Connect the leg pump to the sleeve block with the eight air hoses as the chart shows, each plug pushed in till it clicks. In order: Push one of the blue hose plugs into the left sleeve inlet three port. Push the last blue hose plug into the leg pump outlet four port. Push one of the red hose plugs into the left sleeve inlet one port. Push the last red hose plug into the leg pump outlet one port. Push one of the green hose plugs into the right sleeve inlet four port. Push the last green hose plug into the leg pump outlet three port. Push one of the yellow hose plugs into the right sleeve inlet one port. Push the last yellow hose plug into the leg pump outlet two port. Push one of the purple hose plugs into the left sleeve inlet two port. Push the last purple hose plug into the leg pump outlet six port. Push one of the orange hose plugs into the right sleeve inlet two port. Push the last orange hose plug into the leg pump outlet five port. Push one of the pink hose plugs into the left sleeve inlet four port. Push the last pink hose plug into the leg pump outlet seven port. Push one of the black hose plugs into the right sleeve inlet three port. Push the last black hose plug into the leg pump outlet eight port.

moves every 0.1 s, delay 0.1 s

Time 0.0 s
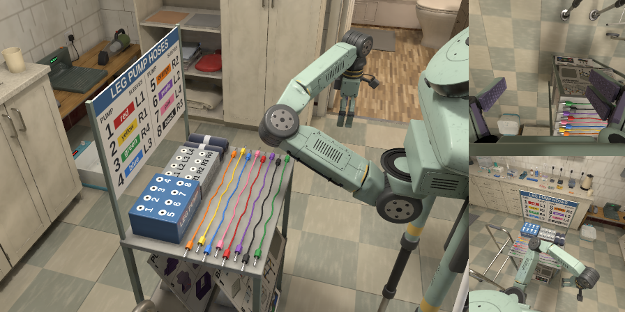C537 R588678533500600500479500402120e527650475

hold
R500497500
R500490500e500491500
R500482500e500482500
R500477500e500477500
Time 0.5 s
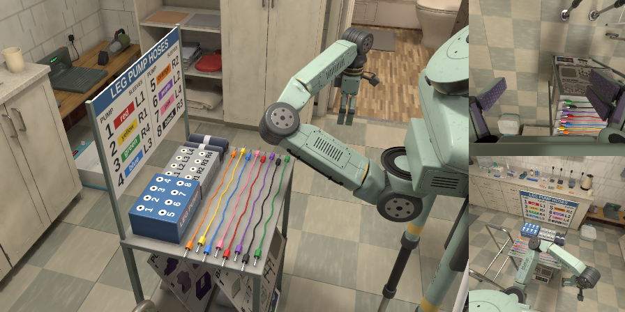C537 R588675533500600500479500402120e527648475

R500476500e501477500
R500477500e501479500
R500483500e500482500
R500491500e498487500
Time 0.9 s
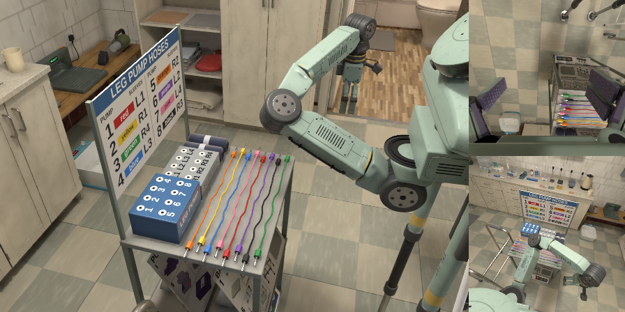C537 R588665533500600500479500402120e528638475

hold
hold
hold
hold
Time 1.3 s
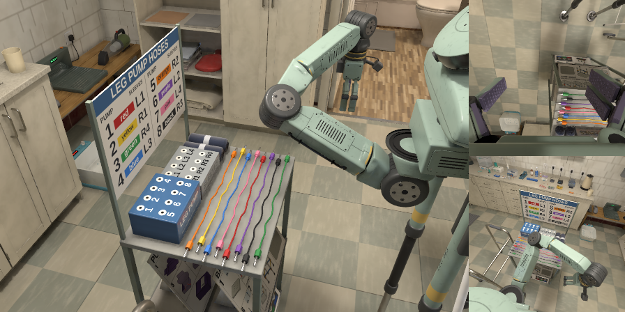C537 R588664533500600500479500402120e527635475

R506498500502500498500
R514497500505500496500
R523494500510500493500
R532490501514500490500
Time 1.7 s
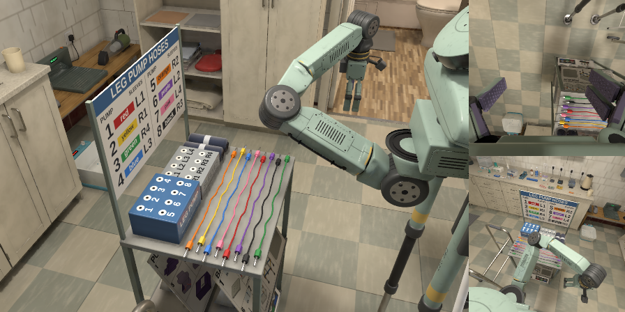C537 R592663533504600506479506403120e527636474

R537486502516499487500
R541483502519497484500
R537480503519496482500
R532477505519496482500
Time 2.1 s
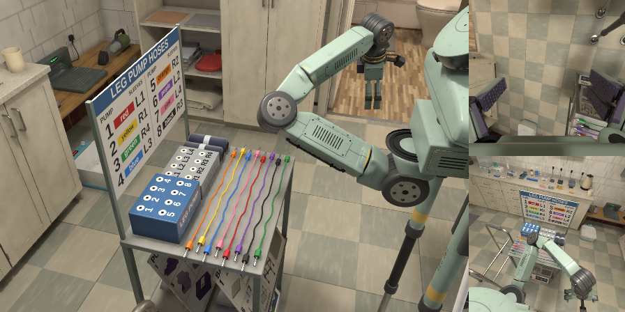C537 R609657534523592531486535407120e525638473

R528473506518495482500
R524469506518495481500
R519466507518495481500e493517494
R516462507517495481500e494516497
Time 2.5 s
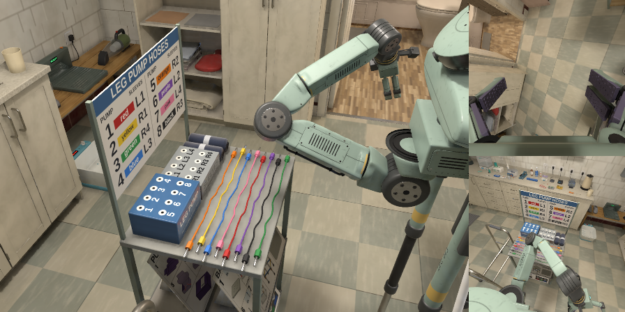C537 R620644536542571556506560420120e522643469

R513458506517496480500
R510454504518497480500
R505452502518498481500
R503448501518498480500
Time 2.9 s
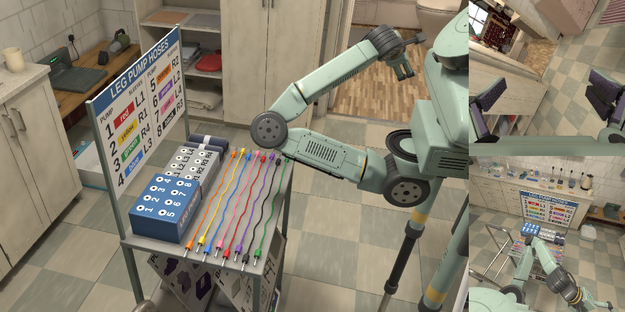C537 R625626538555541573529573438120e520648468

R500445498518499480500e497515501
R498443494519501481500e498517505
R495441491519502482500e499516508
R492440487519502482500
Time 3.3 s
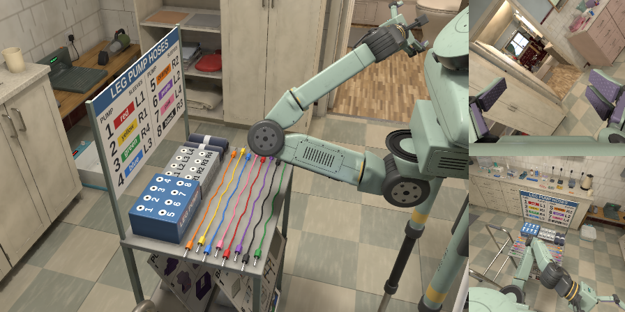C537 R625602536561504579551575457120e519654467

R490440482520503482500
R488440479520504482500
R484441475520505483500
R482443471521506483500e509518527
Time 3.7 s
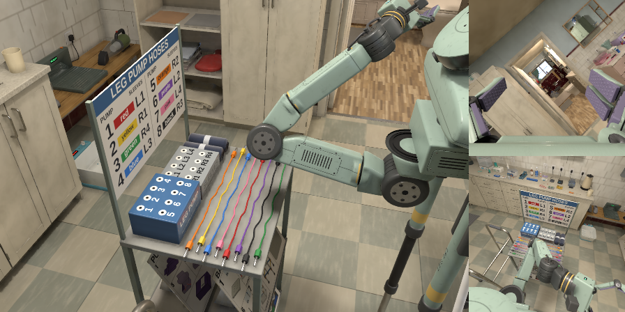C537 R621576528561466572568568475120e519659471

R480448468521506484500e511519531
R478450466521507485500e513519534
R476454463521507485500e516518536
R473459461521507485500
